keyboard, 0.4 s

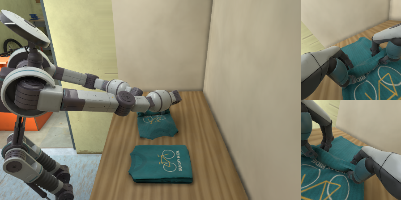R 83 970 1557, -19 98 7, -15 -10 98, 5, tips 24 50 151, 29 76 154, 6 75 154. L -56 939 1540, 17 98 6, 4 6 -100, 27, tips 21 -34 153, 30 -81 154, 6 -82 154. Base. Camera 994, -1 48 88, 100 1 0

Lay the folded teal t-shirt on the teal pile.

R> x5 L> d1 f5 z11 thumb 1 4 0 index 0 -5 0 middle 0 -4 0
